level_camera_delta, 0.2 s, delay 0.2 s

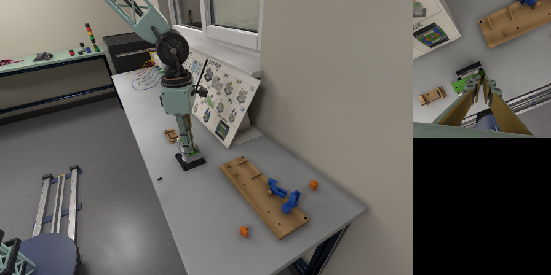R -104 456 590, 0 100 -1, -9 -1 -100, 9. Base. Camera 557, -5 58 81, 100 8 0

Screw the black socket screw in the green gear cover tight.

R502502495501448500513 B500500500
